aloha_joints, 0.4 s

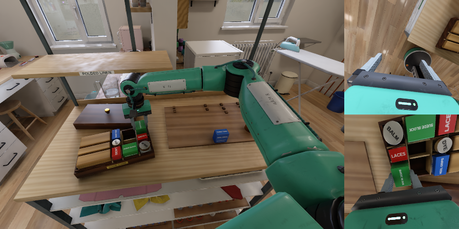R joints 97 24 -101 88 -83 82 -113, 631 -80 83, -1 0 -100, 9 100 0, 44. L joints 139 68 -123 103 109 -98 32, 513 439 267, 0 0 -100, 0 -100 0, 110. Torso joints 619. Base. Head -23 39. Camera 135 -31 541, 71 -30 -63, -38 -92 0
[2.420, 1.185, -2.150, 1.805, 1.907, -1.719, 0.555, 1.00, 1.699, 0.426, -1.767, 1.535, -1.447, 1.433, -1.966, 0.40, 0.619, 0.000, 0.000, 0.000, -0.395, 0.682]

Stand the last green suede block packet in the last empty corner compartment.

[2.420, 1.185, -2.150, 1.805, 1.907, -1.719, 0.555, 1.00, 1.684, 0.424, -1.774, 1.533, -1.459, 1.420, -1.965, 0.31, 0.619, 0.000, 0.000, 0.000, -0.394, 0.682]
